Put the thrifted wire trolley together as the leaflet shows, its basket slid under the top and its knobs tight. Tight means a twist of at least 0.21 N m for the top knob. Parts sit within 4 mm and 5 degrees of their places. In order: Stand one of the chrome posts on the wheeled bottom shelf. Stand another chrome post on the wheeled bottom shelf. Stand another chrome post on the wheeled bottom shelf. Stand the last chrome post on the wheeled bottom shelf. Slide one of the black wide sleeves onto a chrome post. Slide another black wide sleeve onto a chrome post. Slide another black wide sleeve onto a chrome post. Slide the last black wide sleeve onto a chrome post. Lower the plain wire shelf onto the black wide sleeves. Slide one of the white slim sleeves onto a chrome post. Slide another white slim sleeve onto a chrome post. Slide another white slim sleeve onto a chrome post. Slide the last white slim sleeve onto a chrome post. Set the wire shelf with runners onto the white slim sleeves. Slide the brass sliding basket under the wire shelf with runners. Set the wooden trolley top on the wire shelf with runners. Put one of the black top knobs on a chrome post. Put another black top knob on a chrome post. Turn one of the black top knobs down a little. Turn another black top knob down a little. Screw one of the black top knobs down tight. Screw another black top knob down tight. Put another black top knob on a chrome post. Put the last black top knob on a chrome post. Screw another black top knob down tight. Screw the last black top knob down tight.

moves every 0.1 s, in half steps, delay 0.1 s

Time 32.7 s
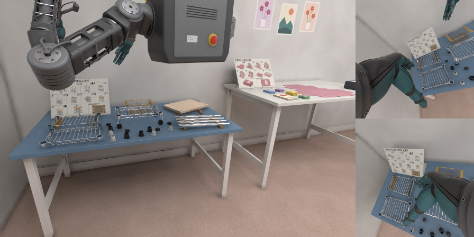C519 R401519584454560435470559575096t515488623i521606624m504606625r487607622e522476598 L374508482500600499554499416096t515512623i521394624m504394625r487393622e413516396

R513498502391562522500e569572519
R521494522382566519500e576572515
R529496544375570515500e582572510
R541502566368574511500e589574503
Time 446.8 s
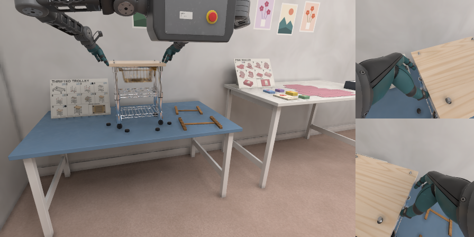C519 R477526603459591490469497595051t527502625i518593626m506543574r490540566e594459587 L388529575540590515529503404051t526498625i520408626m506456574r490460566e368463457

R503462500t490498500e505476497 L500460497t492502500
R501480499t489498500e501490499 L500480500t490501500
Re500496500
Rt496499500 Lt496501500
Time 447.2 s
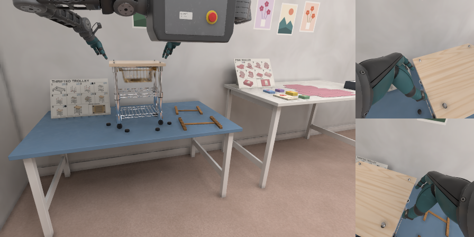C519 R478517603460591490469497595054t519500625i515594625m506543574r490540566e595454586 L388520574540591515529503404054t519500625i515406625m506456574r490460566e368461455

hold
hold
hold
hold
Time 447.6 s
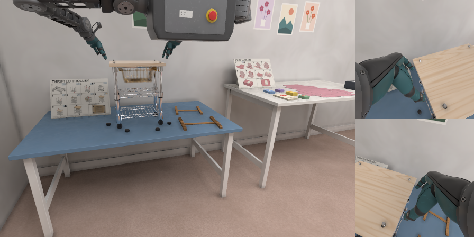C519 R478517603460591489469497595055t515499625i515594625m506543574r490540566e595454586 L388520575540591515529503404055t515501625i515406625m506456574r490460566e368460455

R500498503 L501500501
hold
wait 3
Rt500499500i501502500m500500504
Rt500495500i504506500m499505522
